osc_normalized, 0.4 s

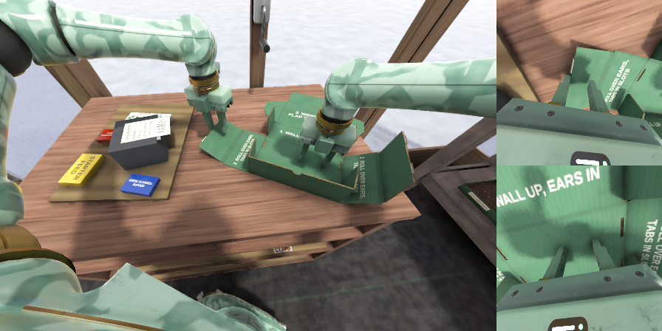R 573 -33 15, 0 0 -100, 0 -100 0, 49. L 569 260 46, 0 -8 -100, -1 -100 8, 33. Base. Camera 237 28 372, 56 22 -79, 37 -93 0

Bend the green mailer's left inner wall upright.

[0.000, 0.000, 0.000, 0.000, 0.000, 0.000, 0.10, 0.002, -0.223, 0.196, -0.085, 0.002, 0.001, 0.45, 0.000, 0.000, 0.000]
